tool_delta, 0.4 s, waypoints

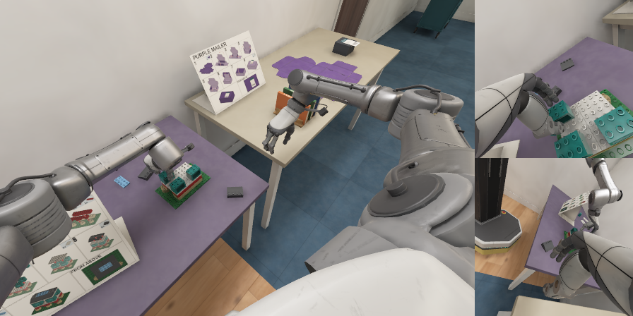R 156 614 596, 0 100 0, -84 0 -54, 57, tips 13 14 134, 25 87 136, 7 88 135, -11 43 71. L -275 682 517, 0 100 3, 78 2 -63, 43, tips 14 -20 134, 26 -80 136, 7 -80 135, -11 -44 66. Base. Camera 777, 0 75 66, 100 0 0

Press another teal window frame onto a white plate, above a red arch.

R500500500500500500499t500500500r500500500 L500500495500500500498t501499500i500501500m500500500r500500504 B500500500
